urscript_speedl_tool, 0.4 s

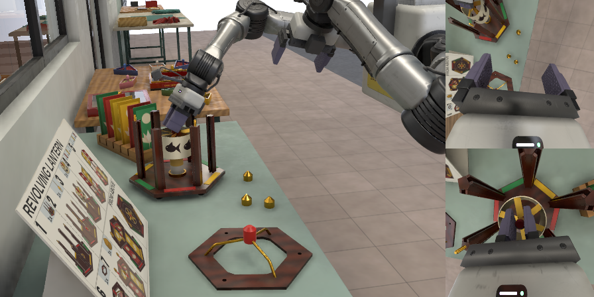R -146 383 1236, -53 81 -24, -41 0 91, 17. L 161 197 1099, -31 81 49, 95 24 20, 94. Base. Camera 548, -1 35 94, 100 3 0

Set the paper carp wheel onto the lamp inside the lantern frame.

speedl(in_tool([0.001, 0.000, -0.001, 0.00, 0.00, 0.00]), a=5) # right
rq_move(148) # right
speedl(in_tool([0.000, 0.000, 0.000, 0.00, 0.00, 0.00]), a=5) # left
rq_move(0) # left
set_base([0.000, 0.000, 0.000])
